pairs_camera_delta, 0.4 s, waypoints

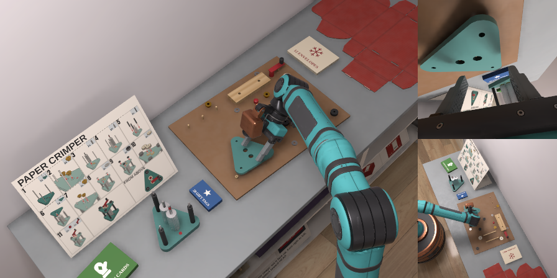R 137 34 1589, -48 79 37, 53 60 -60, 67. Camera 1403, -7 -57 -82

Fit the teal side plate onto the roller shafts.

position x=+1 y=+16 z=+24 rotation rx=-1.1 ry=-0.4 rz=+0.4
